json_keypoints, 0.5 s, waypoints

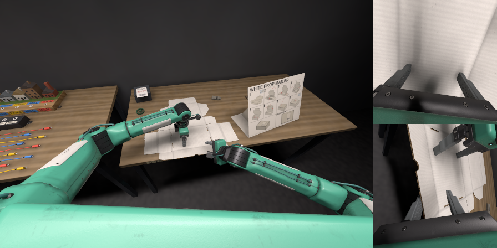R 490 -104 42, 57 44 -69, 71 15 69, 50. L 580 38 15, 0 0 -100, -98 -20 0, 104. Base. Camera 129 2 663, 65 2 -76, 3 -100 0
{"right": {"points": [421.5, -155.9, 125.5, 465.4, -109.0, 18.1, 515.5, -98.3, 66.4]}, "left": {"points": [579.9, 37.6, 134.9, 519.0, 25.7, 14.9, 640.6, 50.5, 14.9]}, "base": [0.0, 0.0, 0.000]}

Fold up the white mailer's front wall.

{"right": {"points": [504.6, -138.5, 162.8, 500.8, -101.7, 46.5, 543.1, -93.0, 56.3]}, "left": {"points": [579.9, 38.1, 125.1, 518.8, 26.5, 5.1, 640.6, 50.8, 5.0]}, "base": [-0.1, 0.0, 0.000]}
